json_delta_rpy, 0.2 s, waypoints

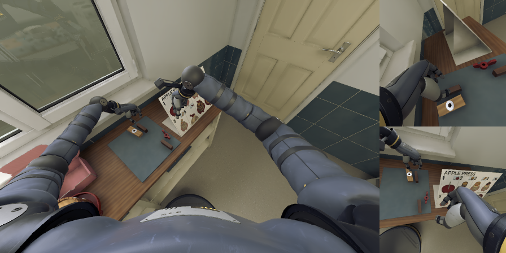R 506 67 304, -31 13 -94, 91 32 -25, 18, tips 15 24 124, 15 70 125, 6 44 75, -10 40 66, -22 39 60. L 598 326 140, -10 -16 -98, -86 51 1, 18, tips 15 -24 124, 15 -70 125, 6 -44 74, -10 -40 66, -21 -39 60. Base. Camera 122 1 753, 57 0 -82, 1 -100 0

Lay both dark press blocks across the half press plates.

{"right": {"position": {"x": -20.4, "y": 49.8, "z": -20.0}, "rotation": {"roll": -1.0, "pitch": -0.6, "yaw": -27.4}, "thumb": {"thumb_x": 0.2, "thumb_y": -0.1, "thumb_z": 0.0}, "index": {"index_x": -0.1, "index_y": 0.1, "index_z": 0.0}, "middle": {"middle_x": -0.1, "middle_y": -0.8, "middle_z": -0.9}, "ring": {"ring_x": -0.1, "ring_y": 1.0, "ring_z": -0.6}, "little": {"little_x": -0.2, "little_y": 1.1, "little_z": -1.3}}, "left": {"position": {"x": 21.8, "y": 26.2, "z": -34.0}, "rotation": {"roll": 9.5, "pitch": -5.5, "yaw": -8.0}, "thumb": {"thumb_x": 0.1, "thumb_y": 0.1, "thumb_z": 0.0}, "index": {"index_x": -0.1, "index_y": 0.0, "index_z": 0.2}, "middle": {"middle_x": -0.1, "middle_y": 0.3, "middle_z": 0.0}, "ring": {"ring_x": 0.4, "ring_y": 0.1, "ring_z": -0.4}, "little": {"little_x": 0.0, "little_y": -0.2, "little_z": -0.8}}, "base": {"forward": 0.0, "left": 0.0, "turn_left": -0.1}}
